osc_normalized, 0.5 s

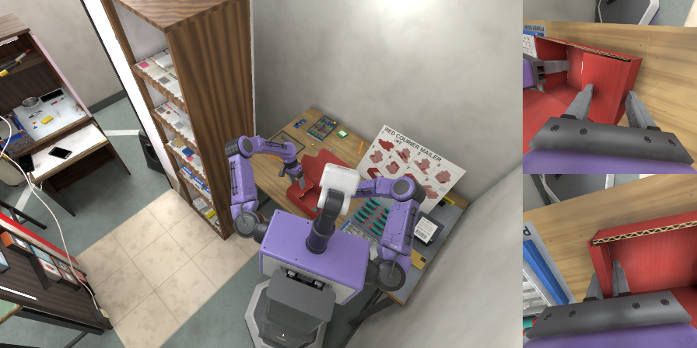R 402 -19 155, 1 -1 -100, 43 90 0, 13. L 486 156 211, -20 -44 -88, 38 79 -48, 60. Base. Camera -334 40 1442, 54 21 -82, 37 -93 0

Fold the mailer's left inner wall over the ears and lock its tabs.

[0.000, 0.000, 0.000, 0.000, 0.000, 0.000, 0.91, -0.004, -0.002, -0.106, 0.493, -0.239, -0.001, -0.02, 0.000, 0.000, 0.000]
